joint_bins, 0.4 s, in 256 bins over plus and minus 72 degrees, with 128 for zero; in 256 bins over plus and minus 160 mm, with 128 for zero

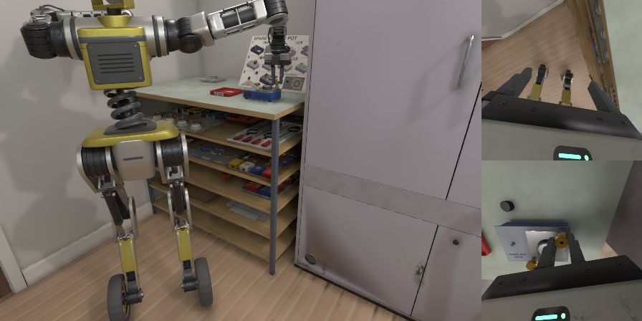R joints 43 112 -62 89 -73 74 -165, 243 -625 931, 0 0 -100, -60 -80 0, 24. L joints 102 15 -90 95 -78 92 -100, 403 -1 1003, 0 0 -100, 0 -100 0, 110. Torso joints 385. Base. Camera -1044 -118 1156, 88 -22 -41, -26 -97 -3

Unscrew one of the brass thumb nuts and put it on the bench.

128 128 127 128 129 127 127 84 128 128 128 128 128 128 128 255 128 128 128 128
